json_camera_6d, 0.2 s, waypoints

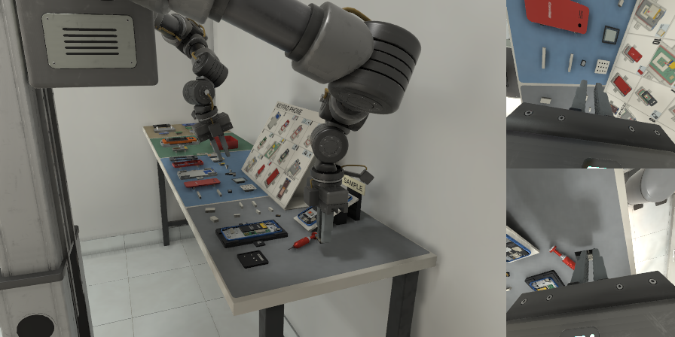R 156 146 824, 1 96 29, 25 27 -93, 9. L -94 -44 1178, 31 86 41, 88 -42 21, 15. Base. Camera 430, 0 -96 -29
{"right": {"position": [0.156, 0.146, 0.824], "rotation": [0.967, -0.084, 0.239, 0.253, 0.274, -0.928], "gripper": 0.009}, "left": {"position": [-0.094, -0.044, 1.178], "rotation": [-0.351, -0.298, 0.888, 0.882, -0.423, 0.207], "gripper": 0.015}, "base": [0.000, 0.000, 0.000]}

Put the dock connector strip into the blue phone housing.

{"right": {"position": [0.098, 0.138, 0.845], "rotation": [0.955, -0.096, 0.280, 0.295, 0.270, -0.916], "gripper": 0.007}, "left": {"position": [-0.094, -0.044, 1.179], "rotation": [-0.351, -0.297, 0.888, 0.882, -0.424, 0.207], "gripper": 0.015}, "base": [0.000, 0.000, 0.000]}
